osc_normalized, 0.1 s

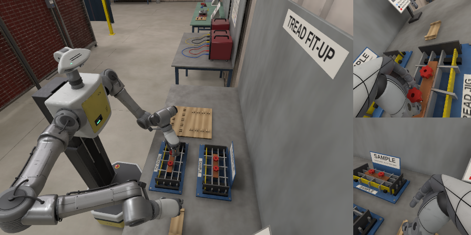R 628 -401 152, -5 50 -87, 99 10 0, 21, tips 14 25 134, 17 77 136, 7 47 80, -11 43 71. L 564 -75 72, 0 0 -100, -73 69 0, 24, tips 15 -29 134, 26 -69 136, 7 -70 135, -11 -46 60. Base. Camera 730 -753 959, -14 74 -66, 99 17 -3

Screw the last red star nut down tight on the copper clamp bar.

[0.000, 0.000, 0.000, 0.000, 0.000, 0.000, 0.59, 0.000, 0.000, 0.000, 0.000, 0.000, 0.000, 0.000, 0.000, 0.000, 0.000, 0.000, 0.000, 0.001, 0.000, -0.015, 0.000, 0.000, 0.000, 0.82, 0.000, 0.000, 0.000, 0.000, 0.000, 0.000, 0.000, 0.000, 0.000, 0.000, 0.000, 0.000, 0.000, 0.000, 0.000]
